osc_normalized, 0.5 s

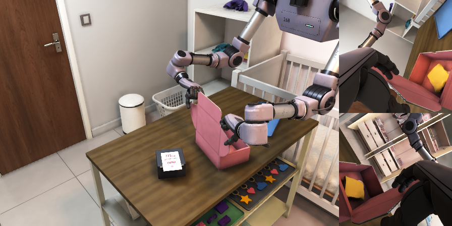R 495 -136 1002, 23 51 -83, -46 81 37, 60, tips 15 9 125, 24 84 126, 5 84 125, -11 40 66, -27 38 60. L 505 134 1010, 19 -53 -83, 52 77 -38, 60, tips 15 -9 124, 24 -85 125, 5 -85 125, -11 -40 66, -27 -38 59. Base. Camera 1074 853 1656, -35 -78 -52, -91 42 -3

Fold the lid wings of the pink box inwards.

[-0.020, 0.015, -0.007, -0.016, 0.089, -0.293, -0.26, 0.000, 0.000, 0.000, 0.000, 0.000, 0.000, 0.000, 0.000, 0.000, 0.000, 0.000, 0.000, 0.000, 0.000, 0.000, -0.013, -0.030, -0.046, 0.025, 0.084, 0.285, -0.25, 0.000, 0.000, 0.000, 0.000, 0.000, 0.000, 0.000, 0.000, 0.000, 0.000, 0.000, 0.000, 0.000, 0.000, 0.000, 0.000, 0.000, 0.000]
